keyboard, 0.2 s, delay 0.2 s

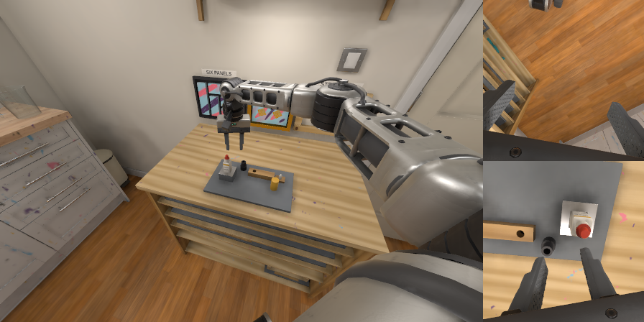R -27 363 509, 0 100 0, -100 0 -4, 40. L -363 225 14, 0 100 0, -89 0 -45, 110. Base. Head -27 41. Camera 516, 0 65 76, 100 0 0

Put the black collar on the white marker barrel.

R> d7 f26 w5
